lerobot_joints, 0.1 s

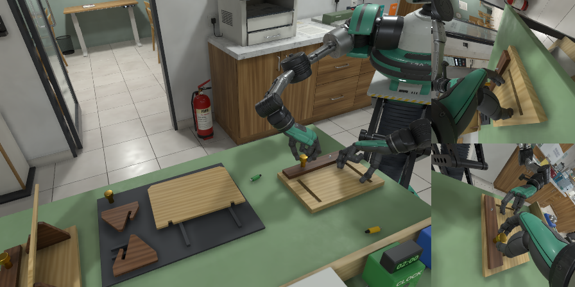R joints 78 37 -58 53 104 -99 -99, 571 -242 76, 0 4 -100, -40 92 4, 19, tips 15 31 124, 23 65 125, 6 65 125, -10 43 56, -22 42 51. L joints 54 20 -55 90 73 -55 -81, 527 -94 35, 50 -30 -81, 44 90 -6, 66, tips 13 -8 124, 22 -88 125, 7 -89 125, -10 -40 64, -22 -40 58. Torso joints 193. Base. Camera 1355 -27 665, -68 -48 -55, -53 84 -8
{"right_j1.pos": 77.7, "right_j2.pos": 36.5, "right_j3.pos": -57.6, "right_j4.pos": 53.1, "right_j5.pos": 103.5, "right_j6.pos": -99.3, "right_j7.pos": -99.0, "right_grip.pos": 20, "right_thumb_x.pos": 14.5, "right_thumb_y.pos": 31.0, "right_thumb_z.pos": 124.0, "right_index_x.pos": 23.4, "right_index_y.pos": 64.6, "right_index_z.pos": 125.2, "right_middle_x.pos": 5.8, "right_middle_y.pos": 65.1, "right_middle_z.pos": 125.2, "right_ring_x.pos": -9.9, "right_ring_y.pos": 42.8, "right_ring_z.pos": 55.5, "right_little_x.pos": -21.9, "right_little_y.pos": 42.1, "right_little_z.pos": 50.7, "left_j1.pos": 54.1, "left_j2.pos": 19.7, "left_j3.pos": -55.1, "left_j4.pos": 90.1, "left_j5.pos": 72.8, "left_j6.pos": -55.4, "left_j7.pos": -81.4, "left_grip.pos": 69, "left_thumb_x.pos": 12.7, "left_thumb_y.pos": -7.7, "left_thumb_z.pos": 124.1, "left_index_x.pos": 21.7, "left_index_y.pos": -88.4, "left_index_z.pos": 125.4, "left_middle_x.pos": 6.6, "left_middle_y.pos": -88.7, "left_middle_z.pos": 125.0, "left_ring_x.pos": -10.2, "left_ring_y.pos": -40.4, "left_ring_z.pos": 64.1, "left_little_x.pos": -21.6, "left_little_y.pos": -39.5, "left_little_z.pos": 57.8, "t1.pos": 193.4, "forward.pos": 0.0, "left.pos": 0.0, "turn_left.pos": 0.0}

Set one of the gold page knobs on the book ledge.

{"right_j1.pos": 74.4, "right_j2.pos": 41.7, "right_j3.pos": -56.7, "right_j4.pos": 61.1, "right_j5.pos": 105.1, "right_j6.pos": -91.1, "right_j7.pos": -88.0, "right_grip.pos": 5, "right_thumb_x.pos": 16.3, "right_thumb_y.pos": 48.8, "right_thumb_z.pos": 118.1, "right_index_x.pos": 22.5, "right_index_y.pos": 56.4, "right_index_z.pos": 122.2, "right_middle_x.pos": 5.7, "right_middle_y.pos": 55.5, "right_middle_z.pos": 121.2, "right_ring_x.pos": -10.0, "right_ring_y.pos": 43.0, "right_ring_z.pos": 55.2, "right_little_x.pos": -21.2, "right_little_y.pos": 41.3, "right_little_z.pos": 51.4, "left_j1.pos": 54.0, "left_j2.pos": 19.4, "left_j3.pos": -55.7, "left_j4.pos": 89.1, "left_j5.pos": 72.1, "left_j6.pos": -55.3, "left_j7.pos": -81.5, "left_grip.pos": 71, "left_thumb_x.pos": 14.9, "left_thumb_y.pos": -5.8, "left_thumb_z.pos": 124.1, "left_index_x.pos": 23.2, "left_index_y.pos": -88.1, "left_index_z.pos": 125.9, "left_middle_x.pos": 6.6, "left_middle_y.pos": -88.9, "left_middle_z.pos": 125.1, "left_ring_x.pos": -10.2, "left_ring_y.pos": -40.3, "left_ring_z.pos": 64.8, "left_little_x.pos": -21.0, "left_little_y.pos": -39.5, "left_little_z.pos": 58.3, "t1.pos": 194.4, "forward.pos": 0.0, "left.pos": 0.1, "turn_left.pos": 0.0}
